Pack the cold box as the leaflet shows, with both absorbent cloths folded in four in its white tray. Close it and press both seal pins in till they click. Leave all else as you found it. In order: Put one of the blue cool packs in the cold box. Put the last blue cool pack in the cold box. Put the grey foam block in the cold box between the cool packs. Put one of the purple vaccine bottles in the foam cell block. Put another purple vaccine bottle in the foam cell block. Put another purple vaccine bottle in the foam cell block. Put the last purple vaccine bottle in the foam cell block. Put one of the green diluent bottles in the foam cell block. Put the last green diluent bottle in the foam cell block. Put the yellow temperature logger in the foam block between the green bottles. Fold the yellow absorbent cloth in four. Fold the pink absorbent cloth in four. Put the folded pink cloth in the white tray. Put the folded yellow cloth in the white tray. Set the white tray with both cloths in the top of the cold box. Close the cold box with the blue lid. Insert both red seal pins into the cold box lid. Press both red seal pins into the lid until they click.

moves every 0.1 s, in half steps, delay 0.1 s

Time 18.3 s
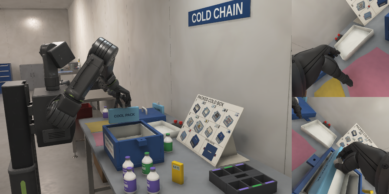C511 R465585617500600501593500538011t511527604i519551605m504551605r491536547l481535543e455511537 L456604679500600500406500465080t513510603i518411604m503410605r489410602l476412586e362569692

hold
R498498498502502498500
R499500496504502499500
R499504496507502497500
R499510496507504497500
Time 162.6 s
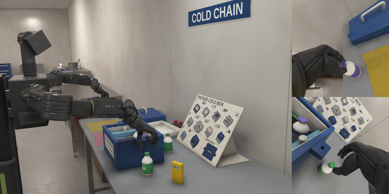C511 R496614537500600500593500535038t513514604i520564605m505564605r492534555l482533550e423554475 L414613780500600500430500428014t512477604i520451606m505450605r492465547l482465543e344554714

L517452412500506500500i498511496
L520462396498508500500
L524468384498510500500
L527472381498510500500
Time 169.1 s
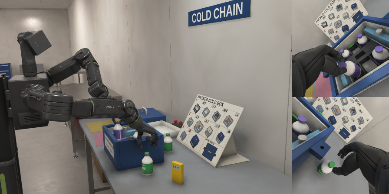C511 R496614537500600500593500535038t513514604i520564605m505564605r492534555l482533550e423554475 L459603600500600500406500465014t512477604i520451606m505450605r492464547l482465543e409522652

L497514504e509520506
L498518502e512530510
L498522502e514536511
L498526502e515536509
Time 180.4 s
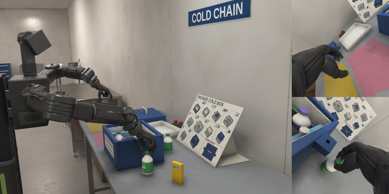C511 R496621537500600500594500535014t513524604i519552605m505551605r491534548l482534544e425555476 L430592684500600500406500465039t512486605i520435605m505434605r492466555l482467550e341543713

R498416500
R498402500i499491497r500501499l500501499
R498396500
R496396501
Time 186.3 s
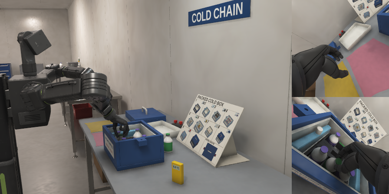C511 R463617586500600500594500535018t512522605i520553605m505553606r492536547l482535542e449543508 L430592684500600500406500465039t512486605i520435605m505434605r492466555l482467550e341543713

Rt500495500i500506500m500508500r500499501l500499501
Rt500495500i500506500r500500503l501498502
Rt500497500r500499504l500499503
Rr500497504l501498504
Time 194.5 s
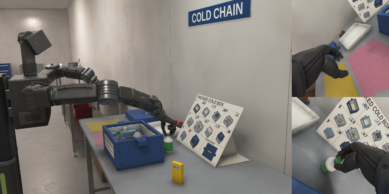C511 R524622600500600500593500535014t513525605i521553605m506550605r492533550l483533545e456553536 L430592684500600500406500465039t512486605i520435605m505434605r492466555l482467550e341543713

R498452500
R498430500
R498412500
R496402497t502518494r500501499l500501499e493452493
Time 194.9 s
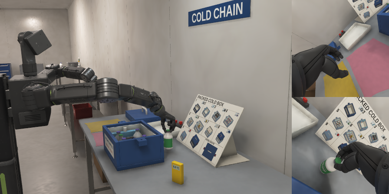C511 R524616600500600500594500535014t513525605i521553605m506550605r492534548l482534544e456550535 L430592684500600500406500465039t512486605i520435605m505434605r492466555l482467550e341543713

R496396497
R496394497
R493396497
R480404496
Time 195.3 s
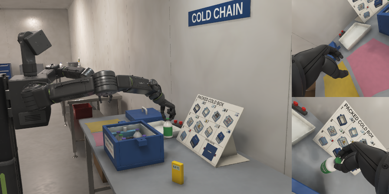C511 R524597600500600500594500535014t513525604i521553605m506550605r492535547l482535543e454541532 L430592684500600500406500465039t512486605i520435605m505434605r492466555l482467550e341544713

R465416493e486454479
R447436492
R429454489
R417474488
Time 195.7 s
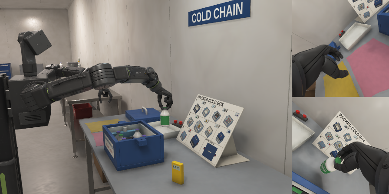C511 R519585599500600500594500535014t513525605i521553605m506550605r492535547l482535543e452535529 L430592684500600500406500465039t512486605i520435605m505434605r492466555l482467550e341544713

R409488487
R405496486e482478456
R403500486e481478460
R407506487
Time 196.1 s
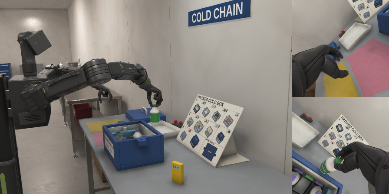C511 R505582597501600500594499535014t513525605i521553605m506550605r492535547l482535543e449530521 L430592684500600500406500465039t512486605i520435605m505434605r492466555l482467550e341544713

R415516488
R433530489
R450544493
R471556494
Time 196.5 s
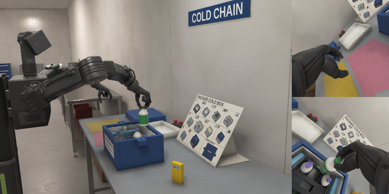C511 R491584596501600500594499535014t513525605i521553605m506550605r492535547l482535543e447528515 L429592684500600500406500465039t512486605i520435605m505434605r492466555l482467550e341544713

R486562497
R494564497e512524510
R496562497e511522508
R496554497e510520510
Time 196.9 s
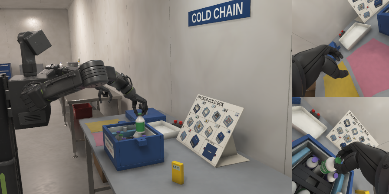C511 R488594595500600500594500535014t513525605i521553605m506550605r492535547l482535543e448532514 L430592684500600500406500465039t512486605i520435605m505434605r492466555l482467550e341544713

R496542499
Rt503518494m499492497r500501500
R498510500
R498502498
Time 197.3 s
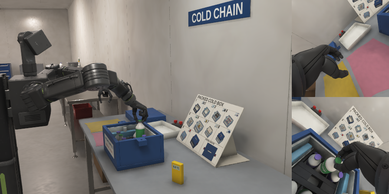C511 R488602595500600500594500535014t513525605i521553605m505550605r492535547l482535543e449535516 L430592684500600500406500465039t512486605i520435605m505434605r492466555l482467550e341543713

hold
hold
hold
R498500498
R501502496
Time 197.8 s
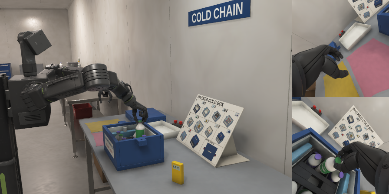C511 R488603595500600500593500535013t514525605i521553605m505550605r492536547l482535543e450535516 L430592684500600500406500465039t512486605i520435605m505434605r492466555l482467550e341543713

R501506496
R501510496t500518494i497490496m500494497
R499514496
R498516498
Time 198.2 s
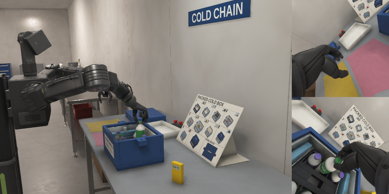C511 R488604595500600500593500535013t514525604i521553605m505550605r492536547l482535543e450536516 L430592684500600500406500465039t512486605i520435605m505434605r492466555l482467550e341543713

R498522498
R498526500
R498532498
R498532498
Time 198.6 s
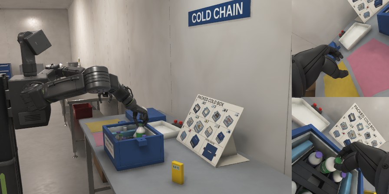C511 R488608595500600500594500535014t513525604i519553605m505550605r492536547l482535543e450538516 L430592684500600500406500465039t512486605i520435605m505434605r492466555l482467550e341543713

R498534498
R498532500
R498528500e506512513
R498524498
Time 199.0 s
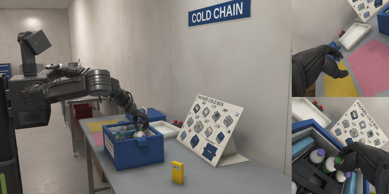C511 R488613595500600500593500535014t513525604i519553605m505550605r492536547l482535543e451541517 L430592684500600500406500465039t512486605i520435605m505434605r492466555l482467550e341543713

R498516498
R498510498
hold
hold
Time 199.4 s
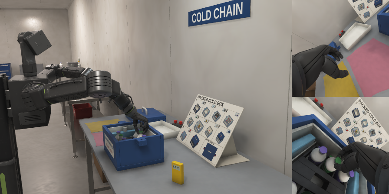C511 R488617595500600500594500535014t513525604i519553605m505550605r492536547l482535543e452542518 L430592684500600500406500465039t512486605i520435605m505434605r492466555l482467550e341544713

hold
R498500500t500513496i499492498m500495498
Rt500505499i500497499m500498499
Rt500499500i500501500m500501500
Rt500499500i500501500m500501500
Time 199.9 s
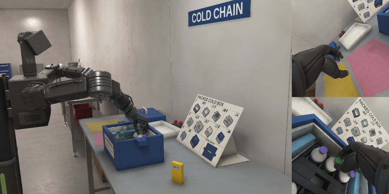C511 R488617595500600500593500535015t513524605i520554605m505550605r492536547l482535543e452543518 L430592684500600500406500465039t512486605i520435605m505434605r492466555l482467550e341544713

Rt500498500i500502500m500502500
Rt500498500i500503500m500503500
Rt500495500i500506500m500508500r500500501l500499501
Rt500495500m500509500r500498503l501498502
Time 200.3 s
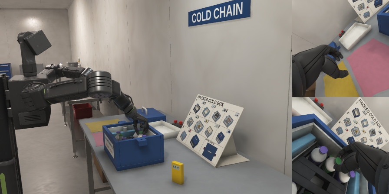C511 R488617595500600500594500535019t513522605i520556605m505553605r492536547l482535543e452543518 L430592684500600500406500465039t512486605i520435605m505434605r492466555l482467550e341544713

Rt500497500i500503500m500506500r500499505l500498505
Rr500499503l500499503
R498498498m501503500r500500502l500500502
Rr500500502l500500501
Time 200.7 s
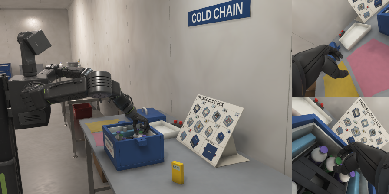C511 R488617595500600500593500535029t513518605i520561605m505559605r492534551l482533547e452543518 L429592684500600500406500465039t512486605i520435605m505434605r492466555l482467550e341544713

Rm501503500
Rl500500501
Rm500503501r500500502l501500501
Rm500504501l501500501
Rr500500502l501500501
R500496498l500500502
R500490498
R500476498
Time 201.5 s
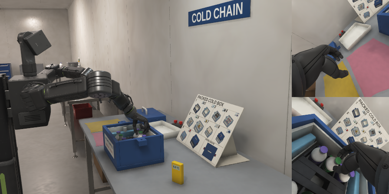C511 R488617595500600500594500535029t513518605i520561605m506560605r492534555l482533550e452543518 L429592684500600500406500465039t512486605i520435605m505434605r492466555l482467550e341544713

R498462500
R499446496t500496500i500504500m500506500
R502434490m500503500
R509432475m500501500e482466474
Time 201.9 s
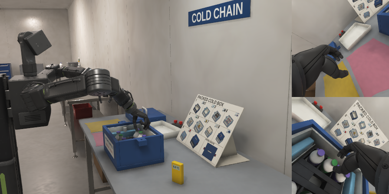C511 R488609594500600500594500535036t513516605i520563605m506566606r492534555l482533550e451539516 L430592684500600500406500465039t512486605i520435605m505434605r492466555l482467550e341544713

R521440455500498500500e478474457
R531456431500494500500e473488440
R541474410500488500500e469504427
R548488397500484500500e466514422
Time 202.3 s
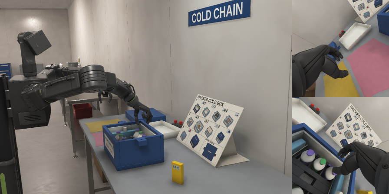C511 R492601587500600500593500537038t513514605i520565605m506565606r492534555l482533550e448536510 L430592684500600500406500465039t512486605i520435605m505434605r492466555l482467550e341544713

R551498392500482500500
R551498392500482500500e467538429
R551500392500482500500
R551500392500482498500
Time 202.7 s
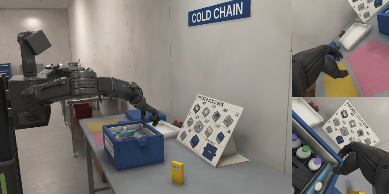C511 R501601570499600500588500547038t513514605i520565605m506565606r492534555l482533550e442539497 L430592684500600500406500465039t512486605i520435605m505434605r492466555l482467550e341544713

R551500392500482498500
R551498392500482498500
R551498394498482500500
R551498394498480500500
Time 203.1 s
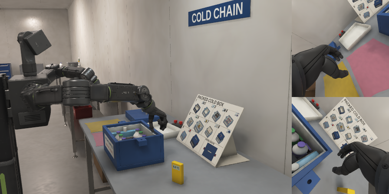C511 R509601552500600501583500556038t513514605i520565605m506565606r492534555l482533550e437545488 L430592684500600500406500465039t512486605i520435605m505434605r492466555l482467550e341543713

R551500394498480500500
R551498394500480498500
R549498393500482498500e505512505
R548504397500484498500
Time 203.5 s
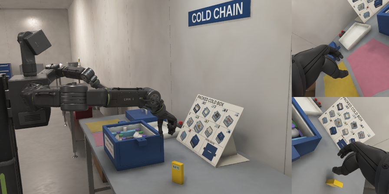C511 R518601534499600500576500565038t513514605i520565605m506565606r492534555l482533550e435549486 L430592684500600500406500465039t512486605i520435605m505434605r492466555l482467550e341543713

R544512405498486498500
R537526422498490498500
R525542444
R515552466
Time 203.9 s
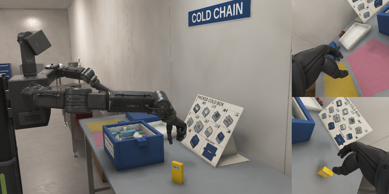C511 R526604519500600501571500570038t513514605i520565605m506565606r492534555l482533550e438552488 L430592684500600500406500465039t512486605i520435605m505434605r492466555l482467550e341544713

R505556483
R501552494
R498544498
R498528500
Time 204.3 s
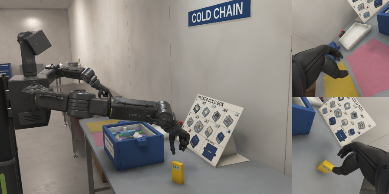C511 R527613516500600500571500571038t513514605i520565605m506565606r492534555l482533550e440556490 L430592684500600500406500465039t512486605i520435605m505434605r492466555l482467550e341544713

R498514500
hold
hold
hold
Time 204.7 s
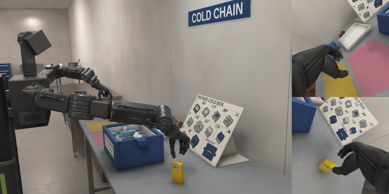C511 R527616515500600500571500570038t513514605i520565605m506565606r492534555l482533550e440558491 L430592684500600500406500465039t512486605i520435605m505434605r492466555l482467550e341544713

hold
hold
R497498504
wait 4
R496504501
R496510501500498500500
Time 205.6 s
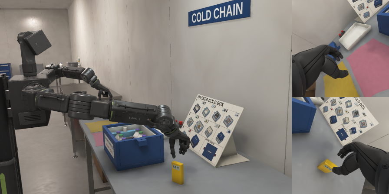C511 R527616516500600500571500570038t513514605i520565605m506565606r492534555l482533550e440558491 L430592684500600500406500465039t512486605i520435605m505434605r492466555l482467550e341544713

R494520501
R494526501500496500500
R494530501
R496532501
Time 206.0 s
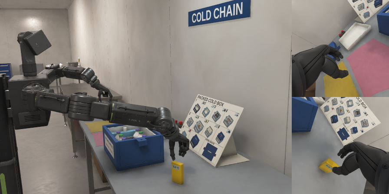C511 R527619516500600500570500571038t513514605i520565605m506565606r492534555l482533550e440559491 L430592684500600500406500465039t512486605i520435605m505434605r492466555l482467550e341544713

R496530499
R496528499e508510510
R496522499e510504510
R498516500e506504509
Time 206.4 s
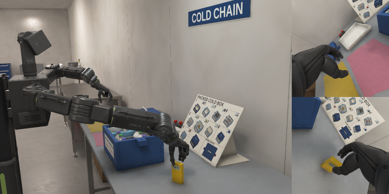C511 R527624516500600500570500572038t513514605i520565605m506565606r492534555l482533550e441561492 L430592684500600500406500465039t512486605i520435605m505434605r492466555l482467550e341544713

hold
hold
hold
R498498502
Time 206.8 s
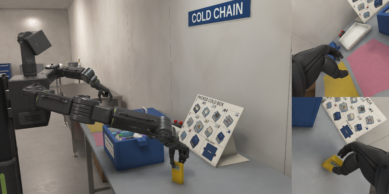C511 R527626516500600500570500572038t513514605i520565605m506565606r492534555l482533550e441562493 L430592684500600500406500465039t512486605i520435605m505434605r492466555l482467550e341544713

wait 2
Rt500506500i500495500m500494500
hold
Rt500506500i500495500m500494500
Rt500505500i500495500m500494500
Rt500505500i500495500m500494500
